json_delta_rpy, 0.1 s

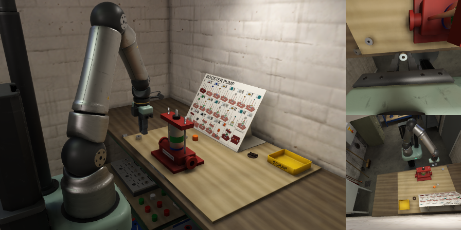R 360 312 115, 0 0 -100, 1 -100 0, 21. Base. Camera -92 -689 597, 48 80 -35, 85 -52 -1

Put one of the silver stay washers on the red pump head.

{"arm": {"position": {"x": 5.4, "y": -5.1, "z": 22.2}, "grip": 0.16}}
